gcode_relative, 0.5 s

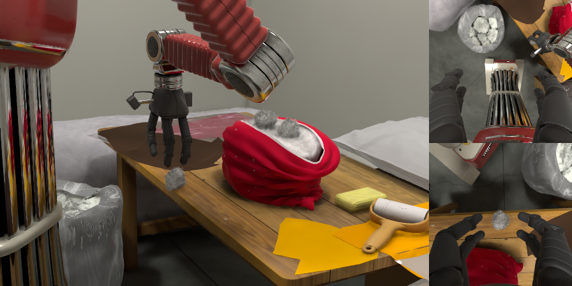R 469 -160 78, 0 0 -100, 72 69 0, 61, tips 18 -39 147, 18 39 147, -18 38 147, -18 -39 146. L 396 53 443, 0 0 -100, 0 -100 0, 126, tips 18 74 147, 18 -74 147, -18 -74 147, -18 74 147. Camera -817 -666 522, 91 29 -29, 30 -95 2

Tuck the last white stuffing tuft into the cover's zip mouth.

T1 G91 G1 X0.6 Y0.8 Z-53.8 A0.0 B0.0 C0.0 S42.3
T1 M100 (thumb) 0.0 10.0 0.0
T1 M100 (index) 0.0 -11.2 0.0
T1 M100 (middle) 0.0 -10.4 0.0
T1 M100 (ring) 0.0 11.2 0.0
